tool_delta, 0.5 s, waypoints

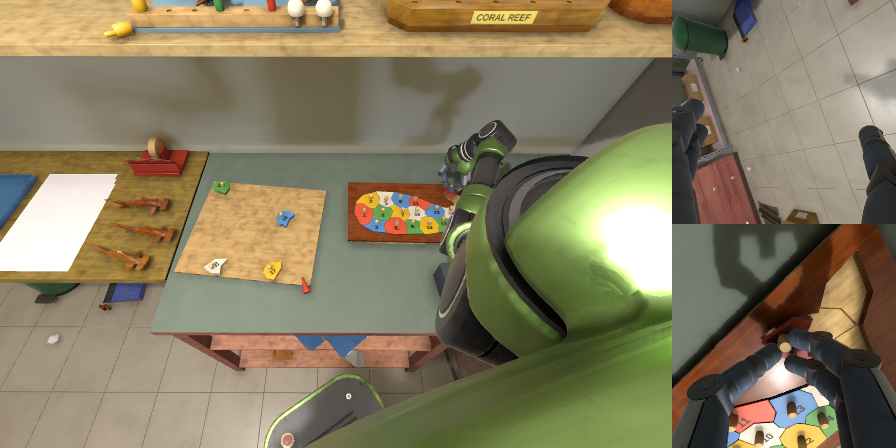R 383 763 667, 7 100 -3, 78 -7 -62, 3, tips 0 -10 146, 12 12 148, -12 7 146. L -530 816 -217, -43 80 43, 68 60 -42, 126, tips 0 75 145, 12 -74 147, -12 -74 147. Base. Head -32 56. Camera 819, 0 83 56, 100 0 0

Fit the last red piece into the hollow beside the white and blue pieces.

R499498514500500500498t500502499i500495498m500501500 L500500500500500500500 B500500500
